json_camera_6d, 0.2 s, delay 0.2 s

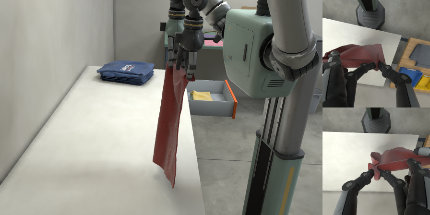R 49 -184 1241, -4 91 41, 9 41 -91, 2, tips 0 -12 146, 23 78 145, 0 8 147, -23 78 145. L 90 -111 1083, -5 91 41, 11 41 -90, 1, tips 0 12 144, 23 -88 140, 0 -7 143, -23 -78 145. Base. Camera 1625, 5 -91 -41
{"right": {"position": [0.049, -0.184, 1.241], "rotation": [0.995, -0.002, 0.100, 0.092, 0.408, -0.908], "gripper": 0.002, "thumb": [0.000, -0.012, 0.146], "index": [0.023, 0.078, 0.145], "middle": [0.000, 0.008, 0.147], "ring": [-0.023, 0.078, 0.145]}, "left": {"position": [0.090, -0.111, 1.083], "rotation": [0.993, 0.005, 0.122, 0.109, 0.414, -0.904], "gripper": 0.001, "thumb": [0.000, 0.012, 0.144], "index": [0.023, -0.088, 0.140], "middle": [0.000, -0.007, 0.143], "ring": [-0.023, -0.078, 0.145]}, "base": [0.000, 0.000, 0.000]}

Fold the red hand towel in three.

{"right": {"position": [0.049, -0.184, 1.242], "rotation": [0.995, -0.004, 0.100, 0.093, 0.411, -0.907], "gripper": 0.000, "thumb": [0.000, 0.017, 0.129], "index": [0.023, 0.078, 0.145], "middle": [0.000, -0.033, 0.118], "ring": [-0.023, 0.078, 0.145]}, "left": {"position": [0.089, -0.111, 1.084], "rotation": [0.993, 0.005, 0.121, 0.109, 0.415, -0.903], "gripper": 0.000, "thumb": [0.000, -0.012, 0.131], "index": [0.023, -0.088, 0.141], "middle": [0.000, 0.024, 0.124], "ring": [-0.023, -0.078, 0.145]}, "base": [0.000, 0.000, 0.000]}
